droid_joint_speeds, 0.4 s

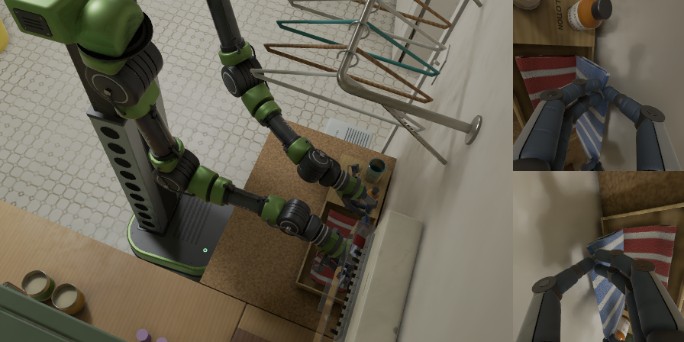R joints 6 5 90 -14 -23 -168, 676 -302 1035, 54 -13 -84, -82 14 -55, 0, tips 0 -14 144, 12 4 144, -12 1 145. L joints -36 25 63 -63 -35 -113, 693 -107 1035, 55 -2 -83, 83 -9 55, 0, tips 0 15 144, 12 -5 143, -12 -1 146. Torso joints 816. Base. Camera 496 -760 2285, -10 47 -87, 96 29 4

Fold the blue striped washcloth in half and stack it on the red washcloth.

[-0.01, -0.08, -0.04, -0.15, 0.05, 0.15, 1.00, 0.000, 0.000, 0.000, 0.000, 0.000, 0.000, 0.000, 0.000, 0.000, -0.03, -0.07, -0.04, -0.07, 0.00, 0.12, 1.00, 0.000, 0.000, 0.000, 0.000, 0.000, 0.000, 0.000, 0.000, 0.000, 0.000, 0.000, 0.000, 0.000]
